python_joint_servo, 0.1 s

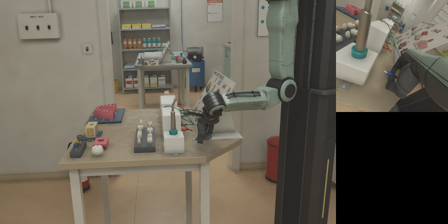R joints -5 -11 106 -44 -111 117, 349 -135 38, 6 -20 -98, -50 -85 14, 0, tips 25 42 128, 25 67 130, 8 54 76, -14 51 67. Torso joints 825. Base. Camera 1034 1078 550, -39 -88 -26, -91 41 -3
arm.servo_j([-0.080, -0.195, 1.847, -0.767, -1.942, 2.045])
arm.gripper.move(0.000)
arm.move_thumb(0.025, 0.042, 0.128)
arm.move_index(0.025, 0.067, 0.130)
arm.move_middle(0.008, 0.054, 0.076)
arm.move_ring(-0.014, 0.051, 0.067)
torso.move(0.825)
base.move(0.000, 0.000, 0.000)

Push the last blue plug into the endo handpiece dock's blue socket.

arm.servo_j([-0.056, -0.189, 1.847, -0.757, -1.915, 1.989])
arm.move_thumb(0.027, 0.056, 0.122)
arm.move_index(0.028, 0.053, 0.121)
arm.move_ring(-0.014, 0.052, 0.067)
base.move(0.000, 0.000, -0.001)
